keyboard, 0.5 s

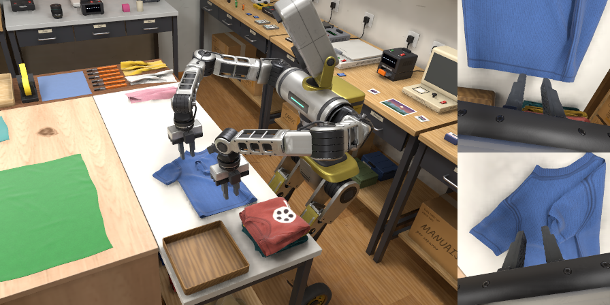R -104 837 1142, 7 100 3, 90 -7 44, 26. L 52 844 951, 10 99 5, 89 -11 43, 25. Base. Camera 1767, 3 58 81, 100 -5 0

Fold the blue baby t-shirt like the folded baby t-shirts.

R> a26 f2 s12 k1 j2 z3 L> a26 f1 s12 k1 j1
